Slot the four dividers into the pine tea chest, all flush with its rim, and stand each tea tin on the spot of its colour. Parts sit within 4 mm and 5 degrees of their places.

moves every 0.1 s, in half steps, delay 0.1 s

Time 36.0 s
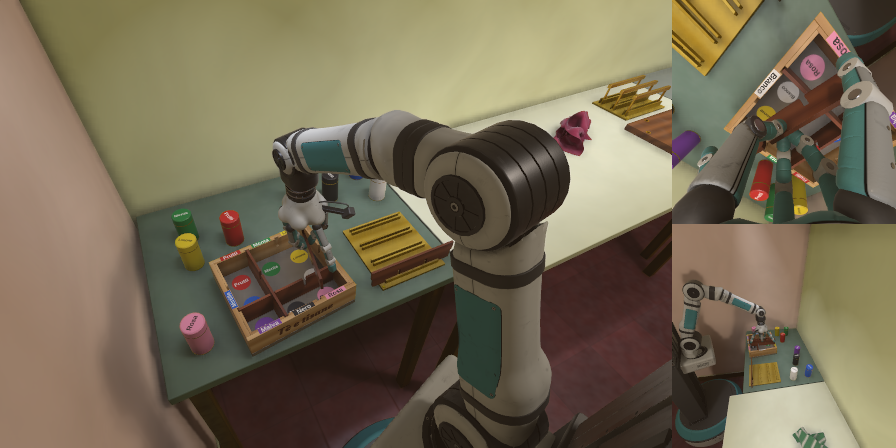C545 R482663395503600505410504458002t500492646i590471645m505508647r494507647l403469642e537557318

R473498476500476500500
R487498486500486500500t499527478i499500500m481474475r517479480
R497498494
hold
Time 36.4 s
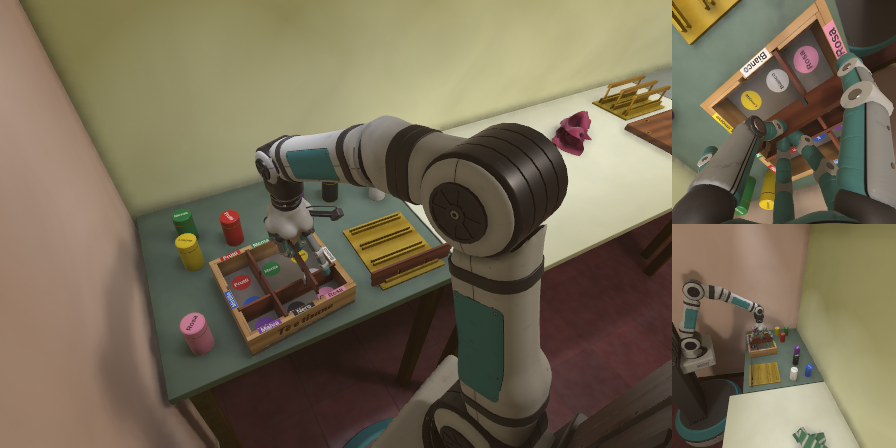C545 R478663391503600505415505447002t500492646i589471645m505508647r494507647l403469642e536557317

Rt499527479
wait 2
Rt499527479m481473474
R504498501t499527479r517480481
Rt499527479
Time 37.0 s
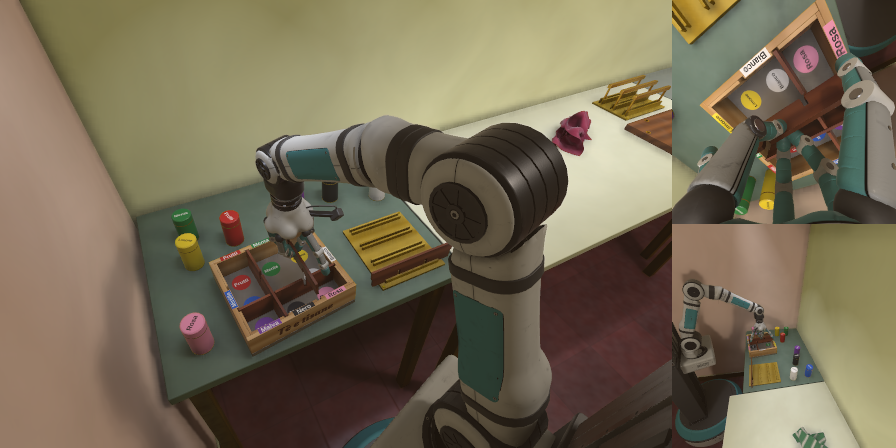C545 R478663391502600505415505447002t500492646i589471645m505508647r494507647l403469642e536557317

Rt499527479
Rt498527479m480473473
Rt498527479
R502498500498500500500t498527479
R502504502489498504500t498527479
R503510504481496507500t498527479
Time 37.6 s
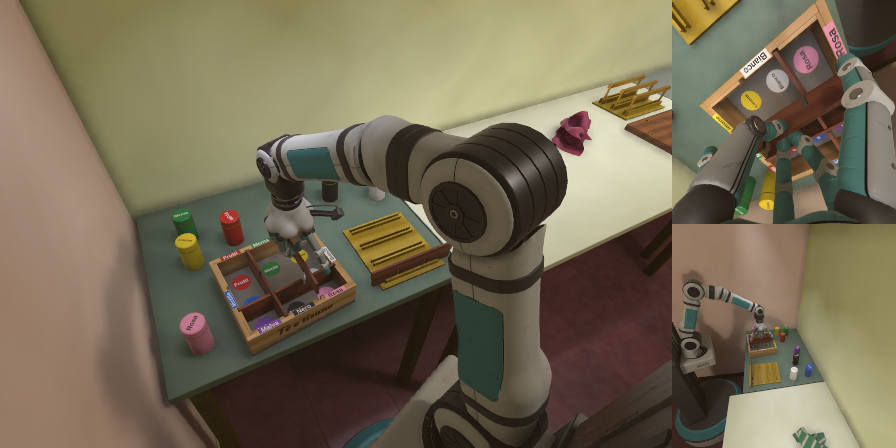C545 R478663391501600502415502447002t500492646i589471645m505508647r494507647l403469642e535557319

R502512502487496504500t498527479
R502512500t498527479m480472472
R502514498t498527479r516480482
R502522500t498527479r516481482
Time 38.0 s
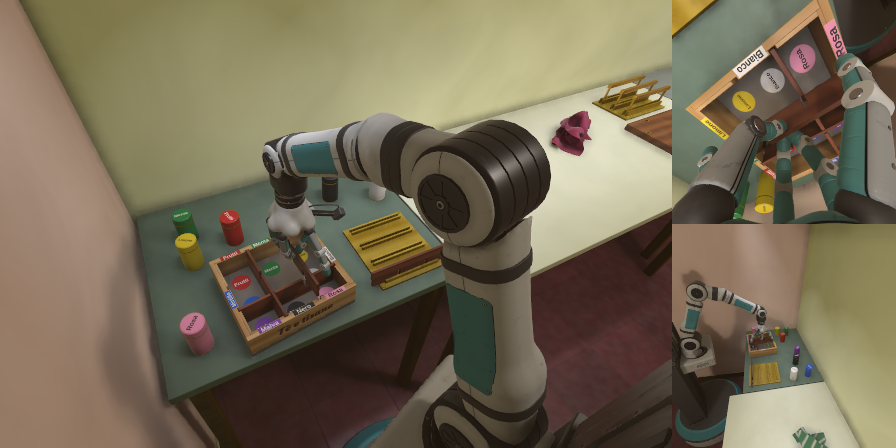C545 R478666392500600496416497445002t500492646i589471645m505508647r494507647l403469642e534558322

R502528500t498527479
R502530498t498527479
R502526498498500502500t498527479
R502520498t498527479
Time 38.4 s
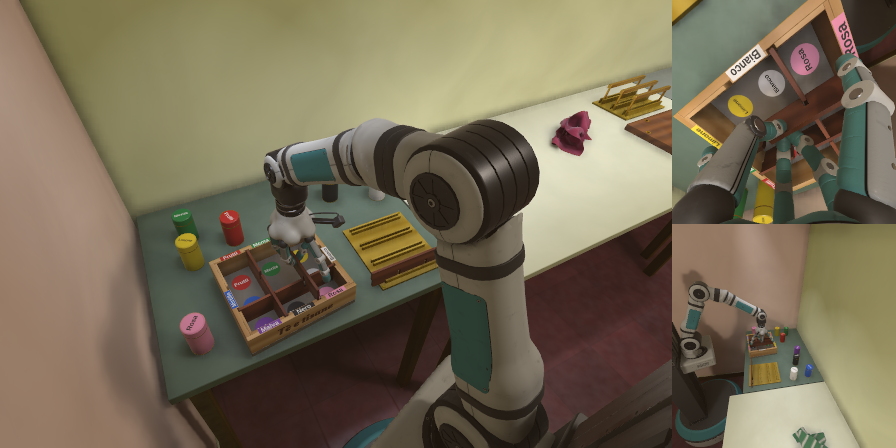C545 R478672391500600496416497445002t500492646i589471645m505508647r494508647l403469642e533559323

R504512497499500504500t498527479m480472471
R506508497497500507500t498527479
R506508499t498527479
R504510499498500502500t497527479
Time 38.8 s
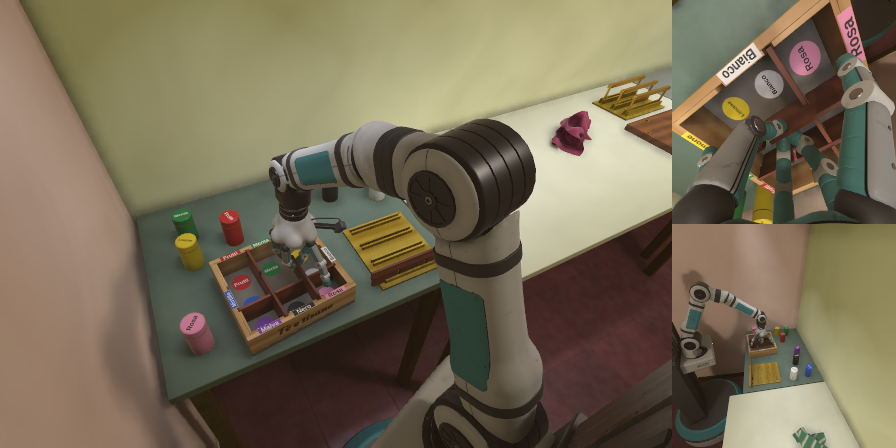C545 R478674391496600494417493445002t500492646i589471645m505507646r494507647l403469642e533560324

R502508502496500499500t497527479
R501504504493500497500t498521486m484477480r513486488
Rt499507496m494492495r505495497
R500496502t500499500m500501500r500501500
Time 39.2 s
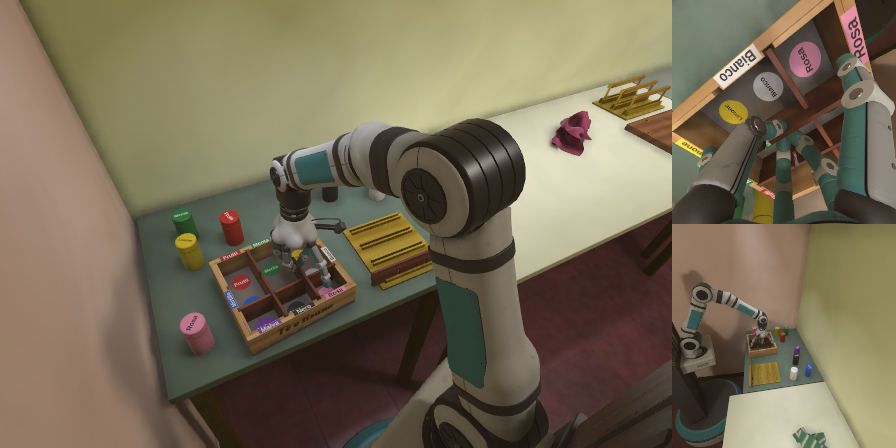C545 R478676392497599490417492445003t500491646i589471645m505508647r493508648l404469642e531561327

R502490500
R502482500502500500500t500500499m500500499r500500499
R506468497506502499500t500500499m500500499r500500499
R513460494510502498500t500498499i502499499m501502499r499502499l498500499
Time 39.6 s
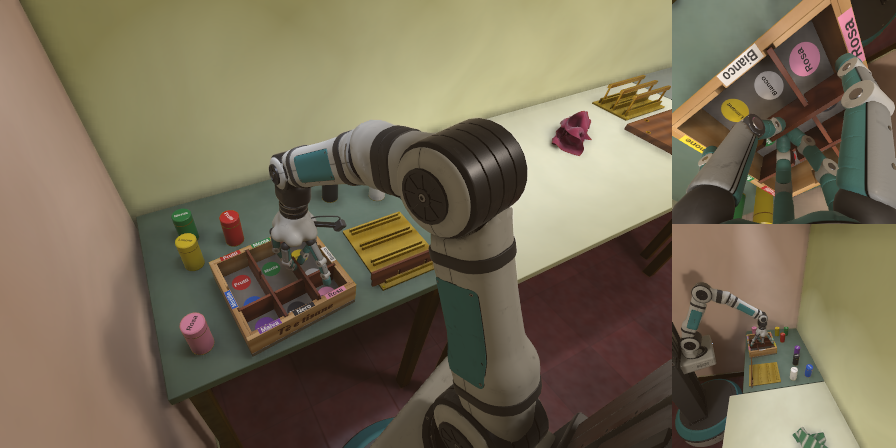C545 R479673392498600492416494446007t500489646i589471645m506510647r492509648l404469642e533560325

R525470492511502496500t500493500i509497495m504505499r497505499l493498495
R533488490511504496500t500492501i513496493m504506500r497506500l489496492
R525506494508502497500i517494490m504505500r497505500l489496492
R510516498i514495490l492497493
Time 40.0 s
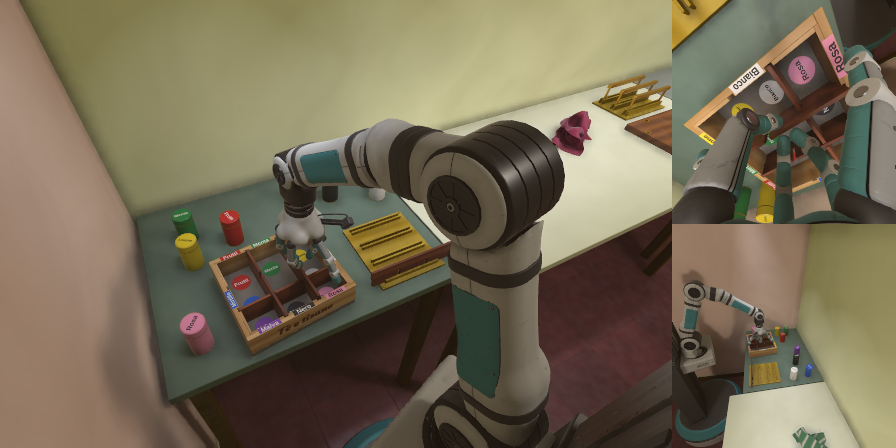C545 R484670390500600500415500447019t500482647i602467638m510514646r489514647l394466636e537557319

R502524500i510497492m501501500l495498496
R502526498
R502524498i502499498l493498494
R502518500i502499498l496499497
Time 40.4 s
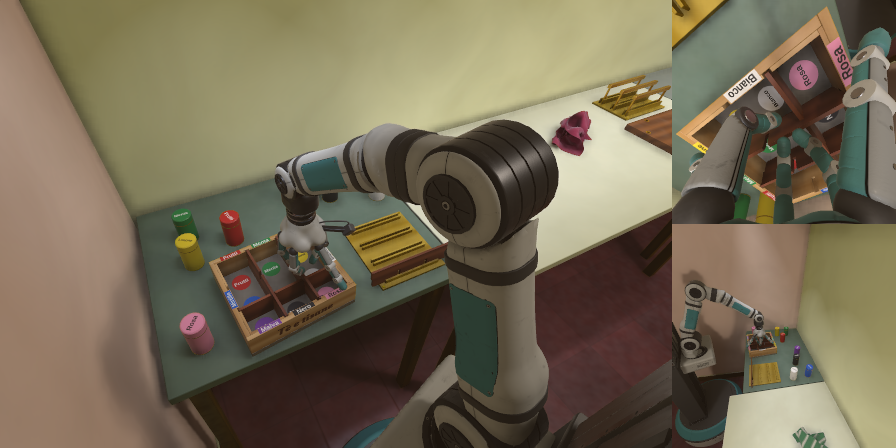C545 R484675390500600500415500447021t500481647i608465634m511515646r489515647l391464633e535558321

Rl496499496
hold
hold
R508494501500506500500
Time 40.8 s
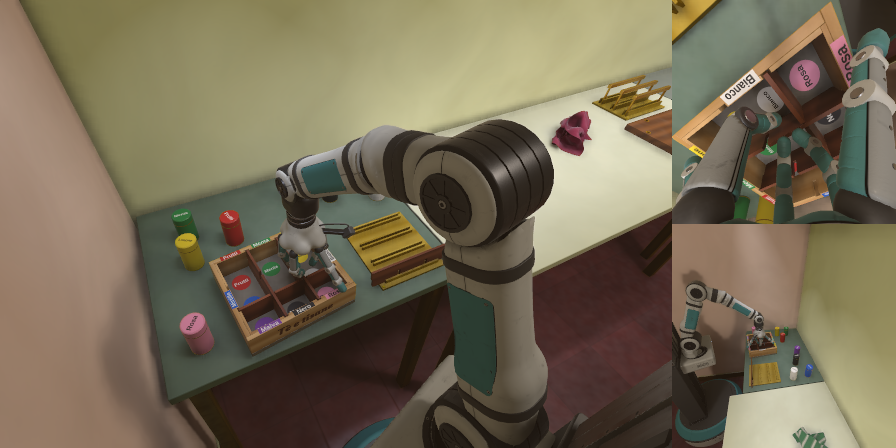C545 R484676390500600500415500447021t500481647i607465634m511515646r489515646l388464629e535558321

R518484501500514500500
R541480505500528500500
R563480509500542500500
R577486513500552500500
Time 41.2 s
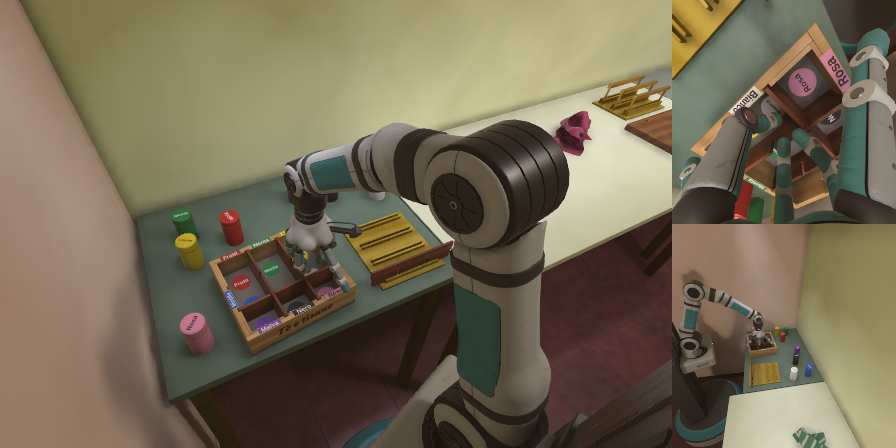C545 R491673391500600500406500465022t500481647i607465634m511515646r489515647l387463629e539557319

R582490514500556500500
R584496514500558500500
R584496514500558500500
R583496512500556498500
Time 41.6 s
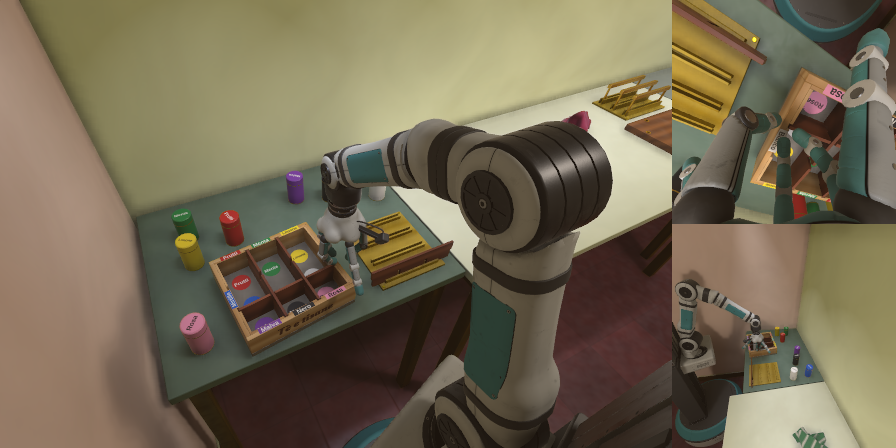C545 R509672395499600500400499506022t500481647i607465634m511515646r489515647l387463629e545555316

R581496512502556498500
R581500512502556498500
R581500512500558500500
R579500512500558500500
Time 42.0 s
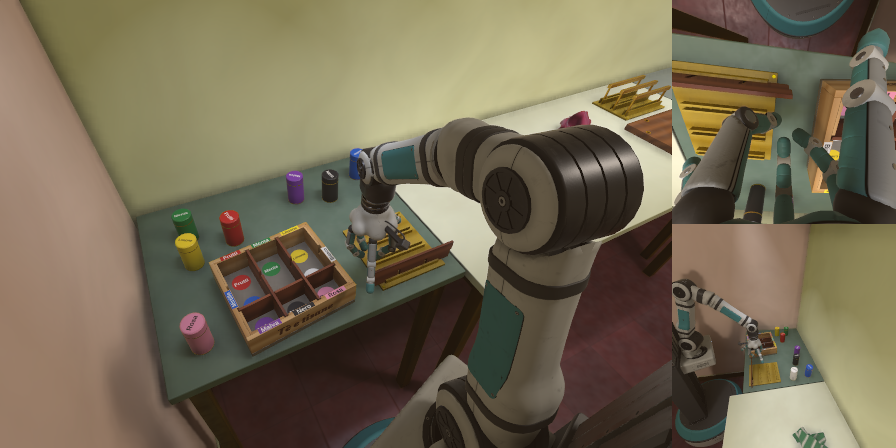C545 R526671397499600500412499547022t500481647i607465634m511515646r489515647l387463629e549554314

R579500512500556500500
R579500512500556498500
R575502511500554498500
R565504509500546498500
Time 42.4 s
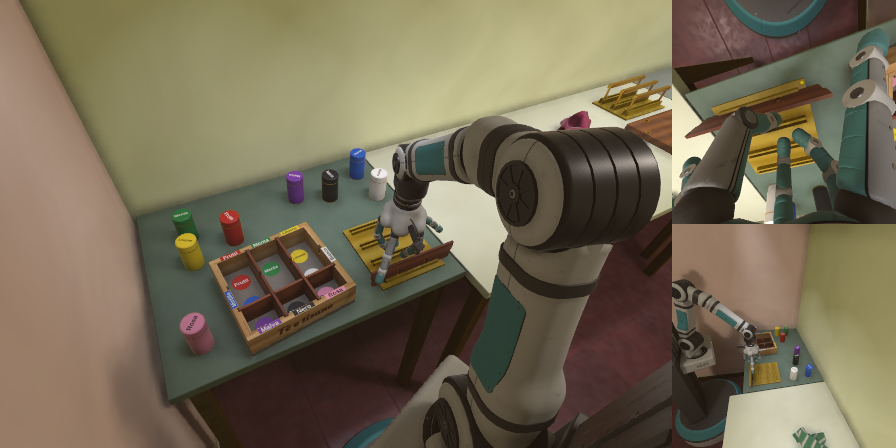C545 R540672400500600500434500575022t500481647i607465634m511515646r489515647l387463629e551554315

R552504507500536500500
R536504506500526500500
R521506502500516500500
R508504501
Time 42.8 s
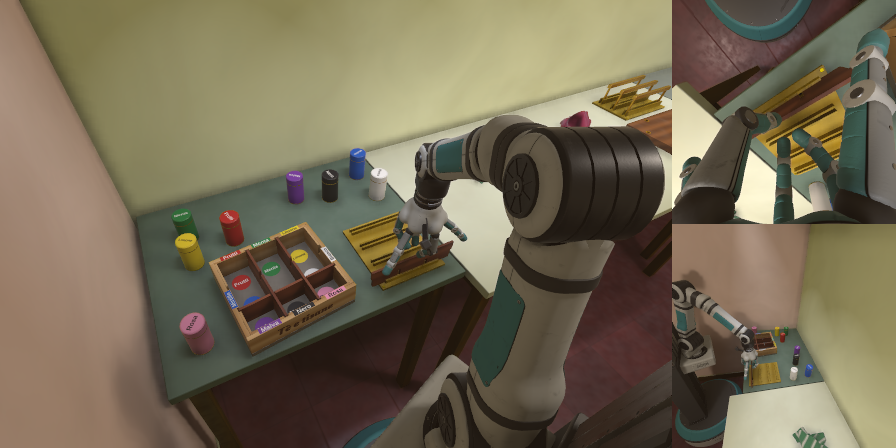C545 R550673402499600500456500590022t500481647i607465634m511515646r489515647l387463629e553555317

hold
R500498500502500498500
hold
R500500498500500500500
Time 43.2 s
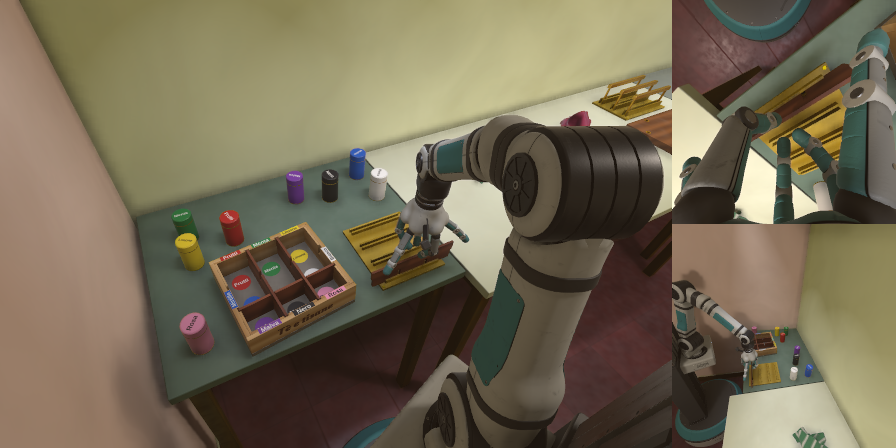C545 R551673402500600500456500590022t500481647i607465634m511515646r489515647l387463629e553555317

R502502498
R500512500
R500524500t500502500i506498495m499499500r502498500
R500532498t500505500m498496500r503496500
